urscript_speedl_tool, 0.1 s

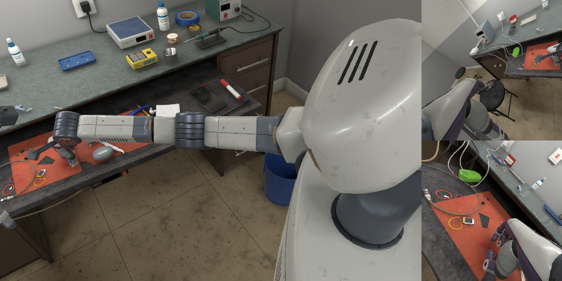R -480 733 641, -1 100 1, -76 -2 65, 10, tips 17 29 106, 18 65 108, 6 43 74, -10 40 66, -22 39 60. L -414 455 281, 0 100 0, 96 0 -27, 96, tips 15 12 123, 21 -106 124, 4 -106 125, -13 -107 122, -28 -104 102. Base. Camera 1503, -3 72 69, 100 5 0

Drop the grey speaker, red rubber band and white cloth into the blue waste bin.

speedl(in_tool([0.000, 0.000, 0.000, 0.00, 0.00, 0.00]), a=5) # right
rq_move(228) # right
set_thumb([0.000, 0.000, 0.000]) # right
set_index([0.000, 0.000, 0.000]) # right
set_middle([0.000, 0.000, 0.000]) # right
set_ring([0.000, 0.000, 0.000]) # right
set_little([0.000, 0.000, 0.000]) # right
speedl(in_tool([0.000, 0.000, 0.000, 0.00, 0.00, 0.00]), a=5) # left
rq_move(0) # left
set_thumb([0.000, 0.000, 0.000]) # left
set_index([0.000, 0.000, 0.000]) # left
set_middle([0.000, 0.000, 0.000]) # left
set_ring([0.000, 0.000, 0.000]) # left
set_little([0.000, 0.000, 0.000]) # left
set_base([0.000, 0.000, 0.00])
